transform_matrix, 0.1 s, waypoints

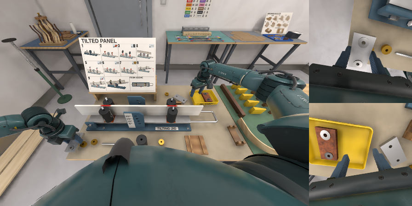R 537 -435 53, 1 0 -100, -16 99 -1, 61. L 390 308 52, 1 0 -100, -26 -97 0, 48. Base. Head -15 49. Camera 105 -20 551, 64 -17 -75, -26 -97 0
right matrix: -0.987 -0.158 0.009 0.537 -0.158 0.987 -0.004 -0.435 -0.008 -0.005 -1.000 0.053; gripper: 0.061
left matrix: 0.966 -0.259 0.007 0.390 -0.259 -0.966 -0.002 0.308 0.007 0.000 -1.000 0.052; gripper: 0.048
base: 0.000 0.000 0.000
head: -0.260 0.851

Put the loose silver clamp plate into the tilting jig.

right matrix: -0.902 -0.433 0.009 0.555 -0.433 0.902 -0.001 -0.369 -0.008 -0.005 -1.000 0.045
left matrix: 0.966 -0.259 0.008 0.391 -0.259 -0.966 -0.002 0.308 0.008 0.000 -1.000 0.053; gripper: 0.030
head: -0.253 0.845
